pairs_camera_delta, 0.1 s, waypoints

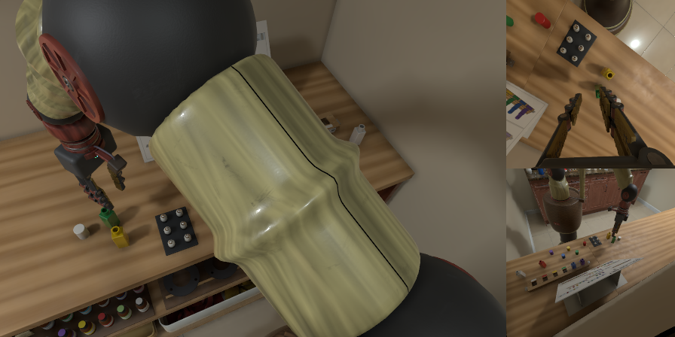R -313 50 751, -6 57 82, -49 70 -52, 38. Base. Camera 796, 6 -57 -82

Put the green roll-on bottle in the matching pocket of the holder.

position x=-24 y=+24 z=+6 rotation rx=+0.0 ry=-2.0 rz=-2.1 | base forward=+0 left=+0 turn_left=+0.0
